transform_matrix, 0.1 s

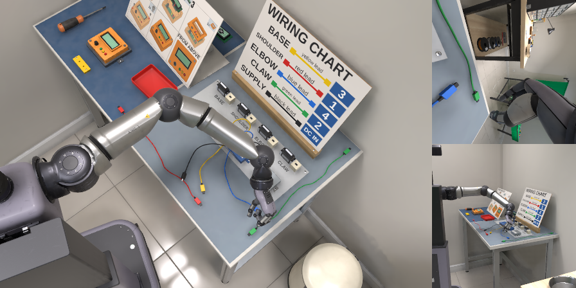R -158 -568 82, -19 56 -81, -95 -31 0, 14, tips 13 20 105, 13 58 106, 5 37 62, -8 34 56. Base. Camera -395 -319 1286, 38 -18 -91, -38 -93 2
matrix: 0.252 -0.950 -0.187 -0.158 -0.767 -0.314 0.559 -0.568 -0.590 0.002 -0.808 0.082; gripper: 0.014; thumb: 0.013 0.020 0.105; index: 0.013 0.058 0.106; middle: 0.005 0.037 0.062; ring: -0.008 0.034 0.056
base: 0.000 0.000 0.000

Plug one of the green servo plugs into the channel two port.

matrix: 0.248 -0.947 -0.206 -0.174 -0.714 -0.322 0.622 -0.567 -0.655 -0.007 -0.756 0.053; thumb: 0.013 0.021 0.105; index: 0.013 0.058 0.105; middle: 0.005 0.036 0.062
